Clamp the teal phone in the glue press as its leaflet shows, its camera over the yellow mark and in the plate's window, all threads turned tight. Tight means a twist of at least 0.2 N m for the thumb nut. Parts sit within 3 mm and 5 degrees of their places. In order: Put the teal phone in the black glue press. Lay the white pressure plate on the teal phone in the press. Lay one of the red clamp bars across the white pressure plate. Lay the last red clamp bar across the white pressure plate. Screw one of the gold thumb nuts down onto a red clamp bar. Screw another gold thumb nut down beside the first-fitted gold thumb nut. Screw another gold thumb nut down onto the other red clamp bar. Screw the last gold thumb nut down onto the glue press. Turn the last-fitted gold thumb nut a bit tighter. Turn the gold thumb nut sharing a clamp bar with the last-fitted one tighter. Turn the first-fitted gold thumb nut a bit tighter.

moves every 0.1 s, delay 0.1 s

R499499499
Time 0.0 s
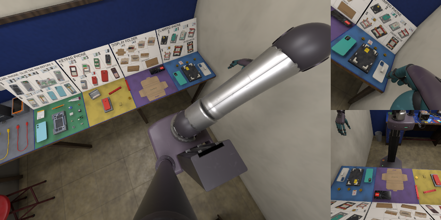C569 R616650374500600500462500592096t515488623i521606624m504606625r487607622l472604602e575546305

hold
Ri501500500r500489501l500498501
Ri502500500m501500500r500458494l502476507
Rm502500500r502437467l506446496
Rm502500500r503451448l507440468
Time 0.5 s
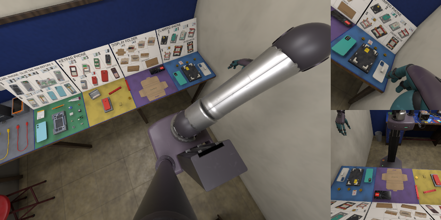C569 R616650374500600500462500592096t515488623i523605624m505606625r488560612l475574609e575546305

Ri501500500l505464455
Rl501491466
Rl500501485
Rt500501500i500499500m500499500r500501495l500501494
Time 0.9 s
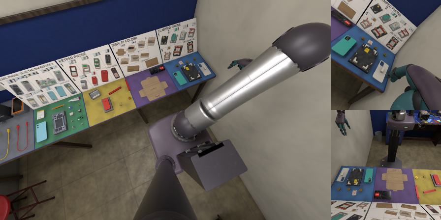C569 R616650374500600500462500592096t515488623i524605624m506606625r490539570l479539562e575546305

R496501499500498500500t500505501i500493501m500495500
R492503498500496500500
R484509495500490500500t500505501m500495500
R474515493500484500500t500504501i500499500m500499500
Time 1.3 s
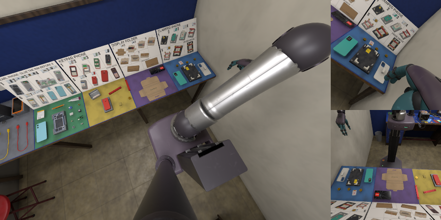C569 R614651373500600500458500591092t515493624i524598625m506601625r490540566l479539559e576546305

R462523490500477500500t500510502i500496501m500496501r500500498l500500499
R453528488500471500500t500503500i500498500m500498500r500500499l501500500
R446532486500466500500t500506501i500497501m500496500r500500499l500500499
R443534485500464500500t500496499i500503500m500500499r500500501l500500501
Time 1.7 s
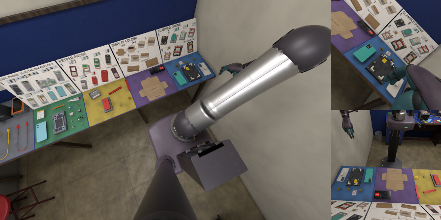C569 R601660370500600500432500573082t515500625i524596626m506598626r490540565l479539559e577548306

R445533485500466500500m500501500
R451530487500469500500t500495499i500502499
R461523489500476500500
R472516492500483500500
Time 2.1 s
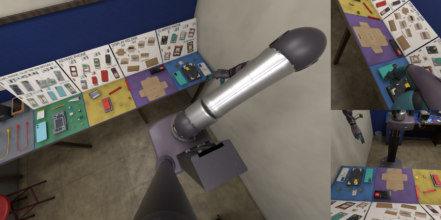C569 R583671365501600500409501541088t515496624i524598625m506599625r490540566l479539560e579551310

R483509495500490500500
hold
R497501499500498501500
hold
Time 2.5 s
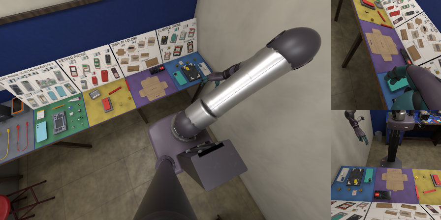C569 R580673365500600500406500535088t515495624i524598625m506599625r490540566l479539560e579552311

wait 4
R499499498
hold
hold
hold
R499499499 B501500500
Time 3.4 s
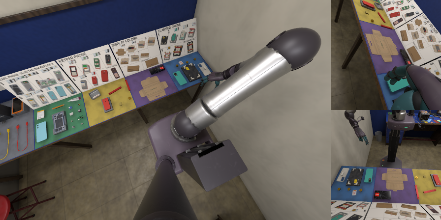C569 R580673364500600500406500535088t515495624i524598625m506599625r490540566l479539560e579553311

B507498500
B518495500
B531490500
B542487499
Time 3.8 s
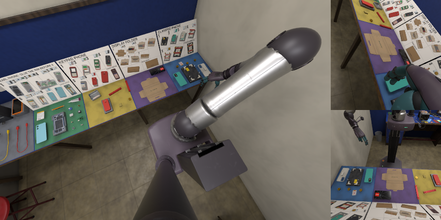C568 R580672365500600500406500535088t515495624i524598625m506599625r490540566l479539560e579552313

B551484499
B558483499
B563481499
B565481499
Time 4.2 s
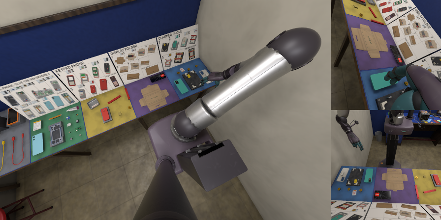C569 R580673365500600500406500535088t515495624i524598625m506599625r490540566l479539560e579552312

B564481499
B560482500
B554483500
B546486499
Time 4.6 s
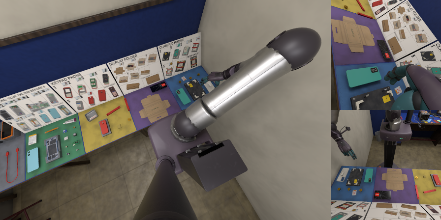C569 R580673364500600500406500535088t515495624i524598625m506599625r490540566l479539560e579552310

B536489499
B525493500
B512496500
hold
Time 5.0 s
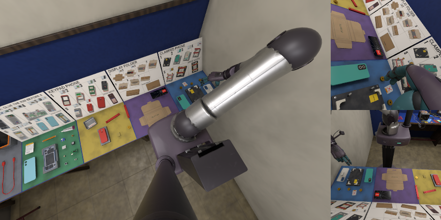C569 R580673363500600500406500535088t515495624i524598625m506599625r490540566l479539560e579552310

hold
hold
hold
hold
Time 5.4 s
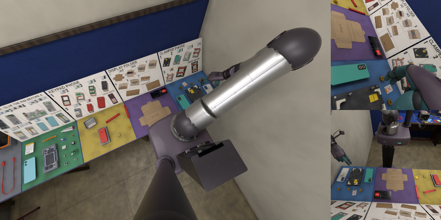C569 R580673365500600500406500535088t515495624i524598625m506599625r490540566l479539560e579552311

hold
hold
R496503498500498500500
R490508497500495500500
R481518495500489500500
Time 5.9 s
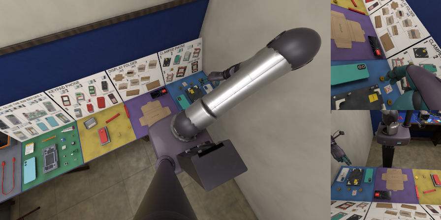C569 R579673364500600500406500534088t515495624i524598625m506599625r490540566l479539560e579553312

R472527492500483500500
R462537490500477500500
R454544488500472500500
R449549487500470500500
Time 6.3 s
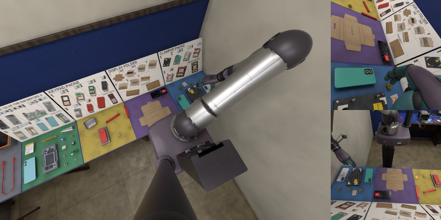C569 R568685362500600500401500510088t515495624i524598625m506599625r490540566l479539560e581559318

R448550486501469500500
R449549486501470500500
R453545487501471500500
R460539489500475499500
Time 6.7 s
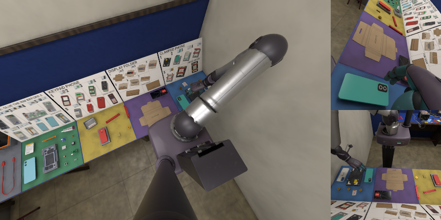C569 R553700358500600500402500479088t515495624i524598625m506599625r490540566l479539560e580571331

R468531491500480499500
R478522493500486500500
R486513495500491500500
R493506497
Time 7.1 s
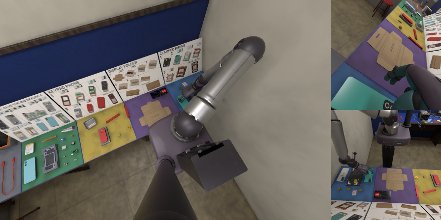C569 R543710355500600500410500457088t515495624i524598625m506599625r490540566l479539560e576578339

hold
hold
hold
R500503499
R500507500
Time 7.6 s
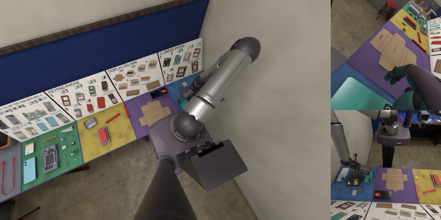C569 R541712355500600500411500455088t515495624i524598625m506599625r490540566l479539560e575579340

R501514500
R501520501e500518508
R502525501e501523509
R502527501e501524509
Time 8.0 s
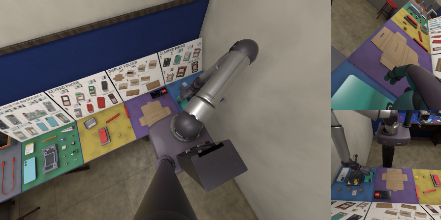C569 R542717355500600500411500455088t515495624i524598625m506599625r490540566l479539560e576584342

R501524500
R500519499t500506500i500493500m500494500
R500513499t500512500i500487500m500488500
R500508499t500511500m500489500
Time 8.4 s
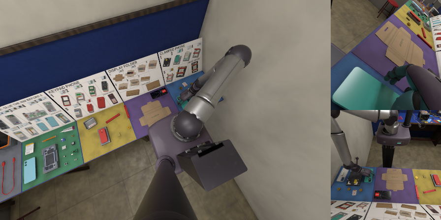C569 R542725356500600500411500455080t515499625i524594625m506595626r490540566l479539560e576591344

R500504499t500509501i500496501m500497500r500500499l500500499
Rt501525500i499490501m500492499r500500497l501500497
Rt502540495i499481500m500484498
Rt503541493i498479499m500482497r500500497l501501497
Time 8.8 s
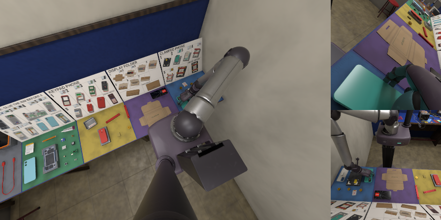C569 R542726356500600500411500455071t515504625i524590626m506590625r490540564l479539558e576592345

R499501499t503542492i498477498m500480496r500500497
Rr500500497l500500498
Rr500500497l500500498
Rr500500497l500500498
R499499499t503540493i499479498m499482497l500501498
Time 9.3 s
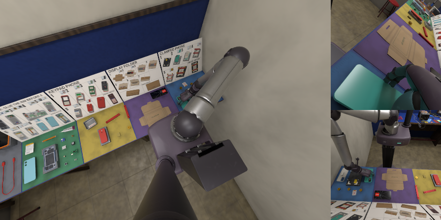C569 R542726356500600500411500455070t515505625i523589626m506589625r490540560l479540554e576592345

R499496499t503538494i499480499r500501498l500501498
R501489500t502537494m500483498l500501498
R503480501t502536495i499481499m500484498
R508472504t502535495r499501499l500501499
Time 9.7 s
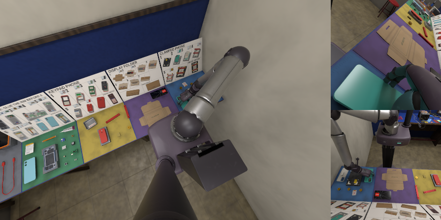C569 R542725356500600500411500455070t515505625i524589625m506590625r491541557l478541552e576589344

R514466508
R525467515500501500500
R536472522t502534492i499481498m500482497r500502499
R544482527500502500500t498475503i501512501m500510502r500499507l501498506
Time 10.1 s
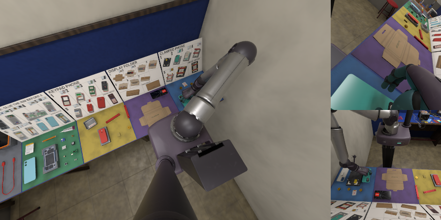C569 R548714360500600500411500455022t517536621i523572625m506574623r490542557l478542551e577581340

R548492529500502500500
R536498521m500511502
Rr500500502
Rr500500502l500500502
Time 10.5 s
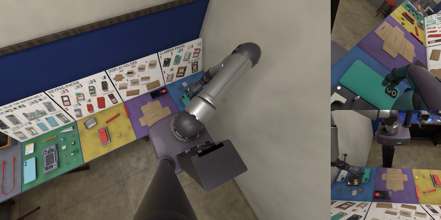C569 R562711368500600500410500457061t515509625i524585626m506585625r490540563l479540557e579584339

Rr500500502
Rt500497500i500504500m500503500r500500502
R497499497500500500500t501488500i500513500m500513500l500499501
R494498495500500501500
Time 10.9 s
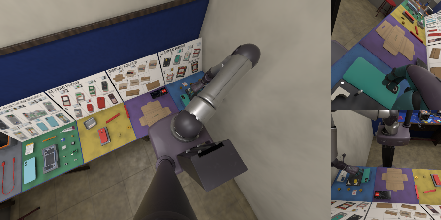C569 R562711368500600500410500457072t515503625i524591626m506590626r490540566l478539559e580584339

R486498490t500492499
R478499485499500502500
R470502480499500503500
R466505477498501503500
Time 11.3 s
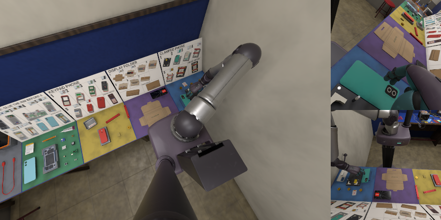C569 R558711365498600499410498457088t515495624i524598626m506598626r490540566l478539559e579583339

R468511478499501503500
R472517481499501503500
R480520486
R488520491
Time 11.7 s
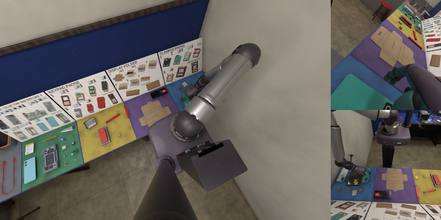C569 R547715359495600498409494458088t515495624i524598626m506598626r490540566l478539559e580586340

R494516495
R498512498
R499510499500500500500
R500511499
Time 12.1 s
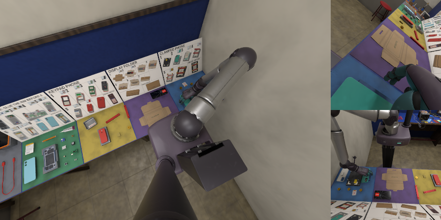C569 R545721357494600497409494458088t515495624i524598626m506598626r490540566l478539559e580590341

R499513498
R500513499
R499511499
R497508498
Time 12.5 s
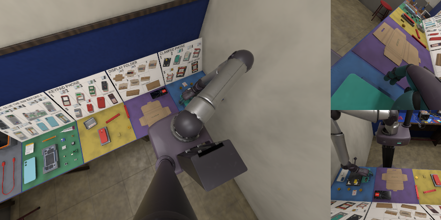C569 R545725357494600497409494458088t515495624i524598626m506598626r490540566l478539559e581595342

R494504496
R491502495
R489501494
R487500493t501504501
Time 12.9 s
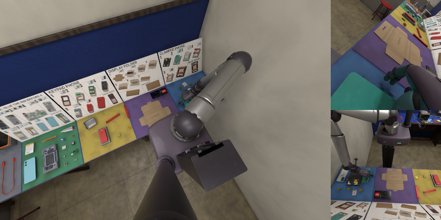C569 R543727356495600497409494458091t515491623i524598626m506598626r490540566l478539559e580595342

R488500494t501506502
R490500494t501507502
Rt501509502
Rt500511503
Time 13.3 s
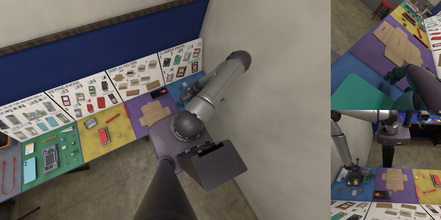C569 R540727355495600498409495458093t515489623i524598626m506598626r490540566l478539559e579595343

Rt501512503
hold
Rt501513502
Rt501513502
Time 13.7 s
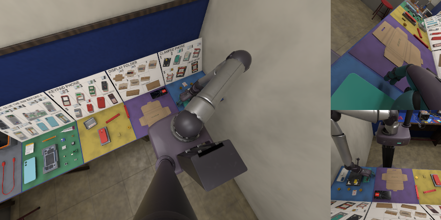C569 R540726355495600498409495458091t515492624i524598626m506598626r490540566l478539559e579594343

Rt501513502
Rt500513502
R496501497
R495501496
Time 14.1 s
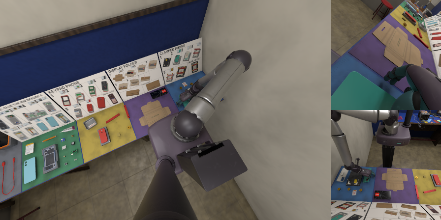C569 R540726355495600498409495458089t515494624i524598626m506598626r490540566l478539559e579594343

R492501495
R489500494t501513502
R489498494t501513502
R490495494t501514502
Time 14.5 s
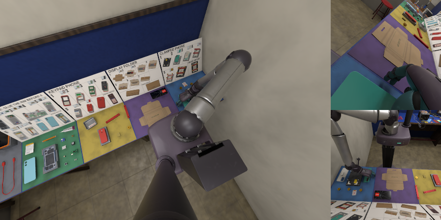C569 R538726354496600498409495458089t515494624i524598626m506598626r490540566l478539559e579594343

R493491496
R495488496t501514502e497490500
R501483499500500500500t501514501
R507479502500500499500
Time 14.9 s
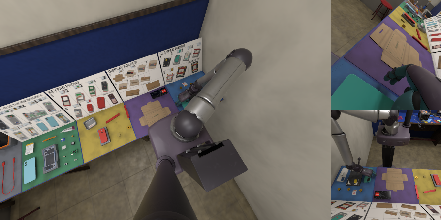C569 R537723353495600498409495458079t516504626i524598626m506598626r490540566l478539559e578590343

R513475505501500498500t500499500
R516471506502500497500t499490500
R515474506502500496500t499489499
R512479504
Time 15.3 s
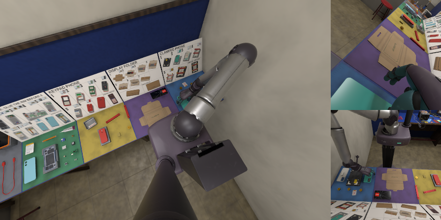C569 R541715355498600499409498458083t515500626i524598626m506598626r490540566l478539559e577581340

R507488502t500497499
R503494501500500499500
R501498500t500499500
hold
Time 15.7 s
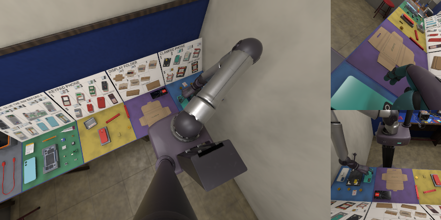C569 R544711357500600500409500458087t515496624i524598626m506598626r490540566l478539559e577578339

hold
R499503499
R499508499
R499516499
R499522499
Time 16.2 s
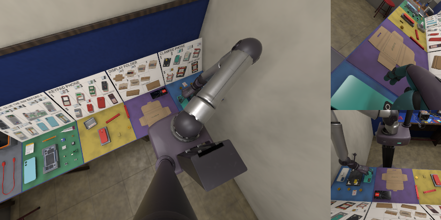C569 R544712357500600500409500458088t515495625i524598626m506598626r490540566l478539559e577580340

R499526498500499500500
R499527499
R499525499
R499521499501500500500t500505500i500496500m500495500
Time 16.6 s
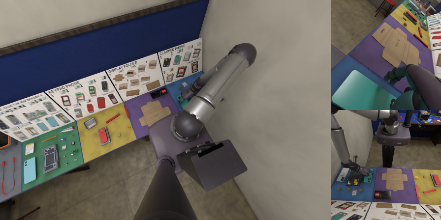C569 R543721356500600500410500457088t515495625i524598626m506598626r490540566l478539559e578589342

R499514498t500511500i500490500m500488500
R500509499t500511500i500490500
R500504499t500503500i499500500m500499500
Rt501517500i499495500m500493499r500500498l501501498
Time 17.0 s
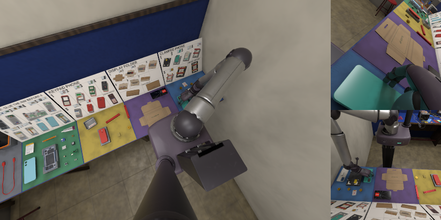C569 R543726357500600500410500457073t515503624i524591626m506591626r490540566l478539559e578592343

Rt502534497i499485500m500485498r500500497
Rt502541494i499480500m500480497r500500497l501500497
Rr500500497l500500498
Rt503542492i499478499m500477496r500500497l500500498
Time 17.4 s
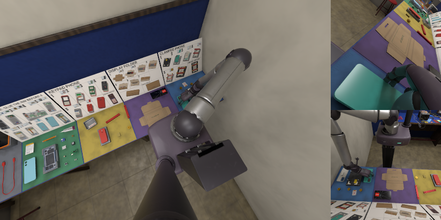C569 R543726357500600500410500457070t515505625i523590626m506590625r490540563l479539557e578592343

Rr500500497l501501498
Rr500500497l501501498
R500499498
R500496498m499477496r500501497l500500498
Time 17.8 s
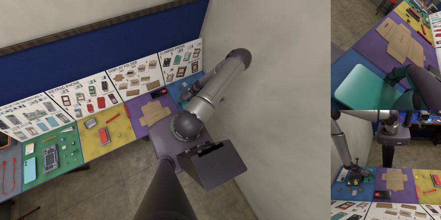C569 R543726357500600500410500457070t515506625i524590626m507590625r490540559l479540554e578592343

R501489499
R502480501
R507472504r500501499l500501499
R514466508e496471492
